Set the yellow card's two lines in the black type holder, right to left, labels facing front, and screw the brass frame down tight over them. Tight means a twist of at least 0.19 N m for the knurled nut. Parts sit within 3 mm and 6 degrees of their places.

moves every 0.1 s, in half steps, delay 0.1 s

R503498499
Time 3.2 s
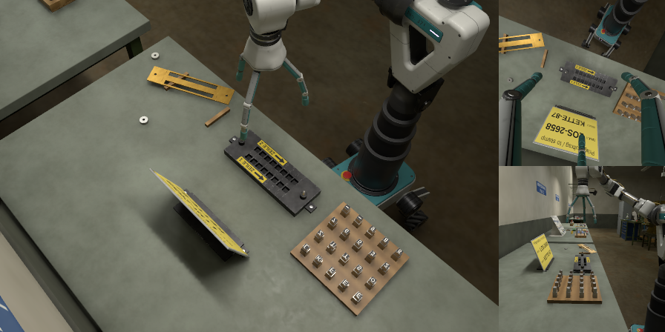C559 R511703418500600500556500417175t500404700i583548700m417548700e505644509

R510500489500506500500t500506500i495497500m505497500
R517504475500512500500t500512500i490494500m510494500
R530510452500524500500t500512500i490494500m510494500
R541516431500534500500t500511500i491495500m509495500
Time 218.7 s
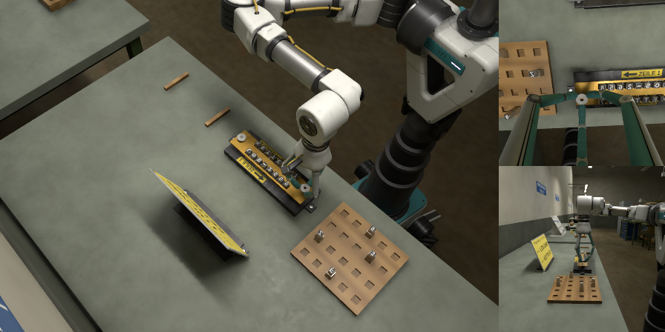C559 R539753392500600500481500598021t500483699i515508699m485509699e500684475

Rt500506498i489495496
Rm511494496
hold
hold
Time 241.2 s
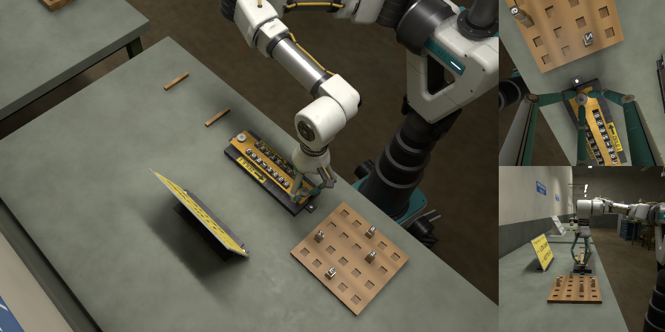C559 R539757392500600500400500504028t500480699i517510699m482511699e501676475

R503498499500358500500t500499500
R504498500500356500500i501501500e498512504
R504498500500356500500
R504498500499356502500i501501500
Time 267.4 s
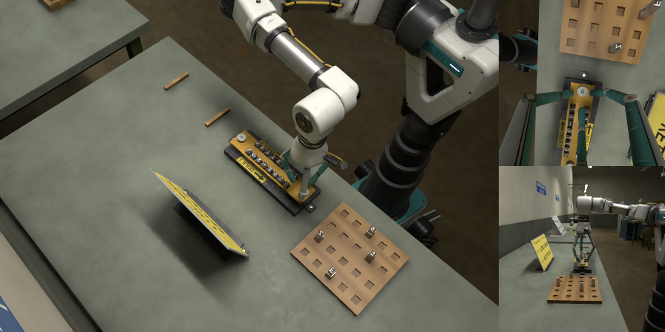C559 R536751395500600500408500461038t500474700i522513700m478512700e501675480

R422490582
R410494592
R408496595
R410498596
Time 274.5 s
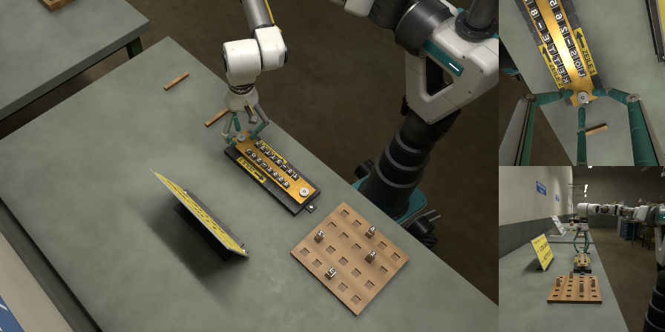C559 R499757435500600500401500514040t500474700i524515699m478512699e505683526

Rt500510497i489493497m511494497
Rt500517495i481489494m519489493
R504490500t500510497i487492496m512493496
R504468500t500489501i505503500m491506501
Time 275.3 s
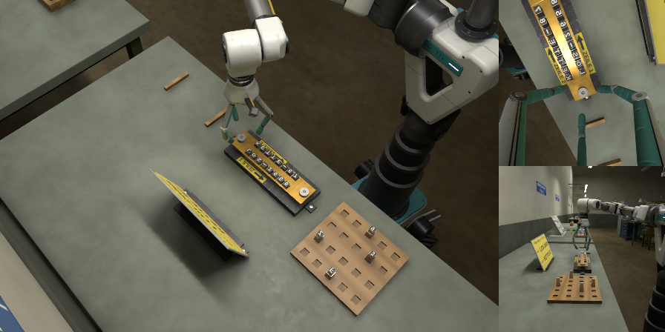C559 R499746435500600500401500514085t500450699i542525700m458524699e506679526

R503382499m497501500e506452492
R504394500e507456495
R503414499
R503436499
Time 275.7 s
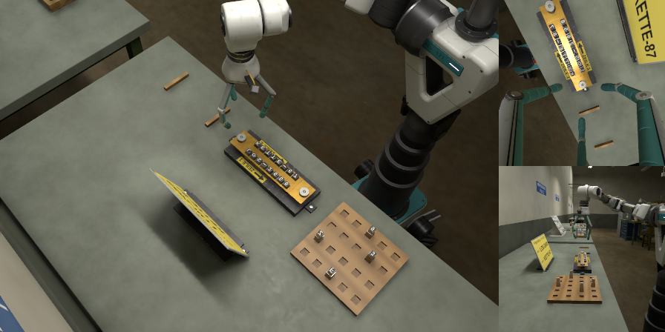C559 R499730435500600500401500514090t500449699i544526700m456525699e506673525

R503456499
hold
R503488499
hold
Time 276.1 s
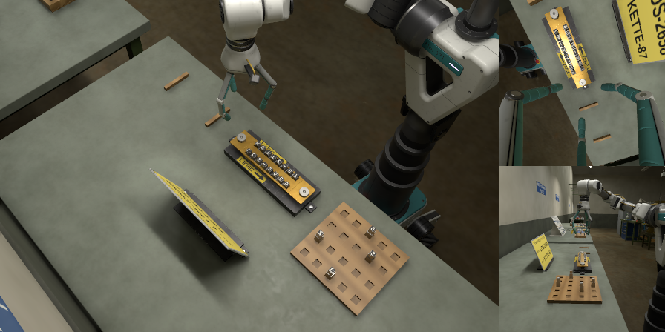C559 R499723435500600500401500514090t500449699i544526700m456525699e507669524

hold
hold
hold
hold
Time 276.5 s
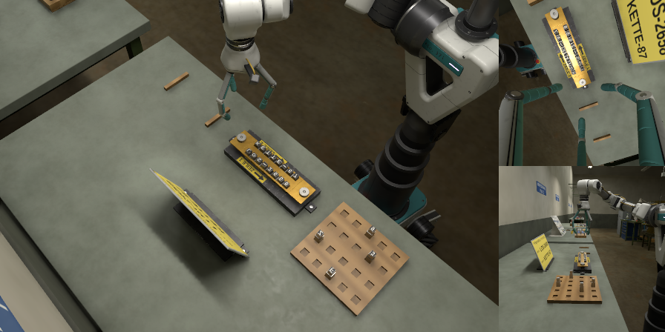C559 R499723435500600500401500514090t500449699i544526700m456525699e507669524

hold
R504498500
hold
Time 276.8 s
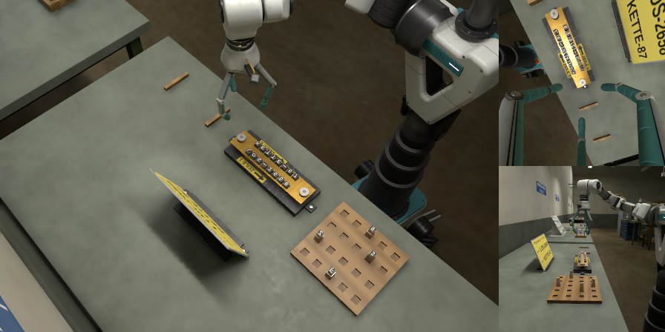C559 R499723435500600500401500514090t500449699i544526700m456525699e507669524

hold
hold
hold
hold
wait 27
done
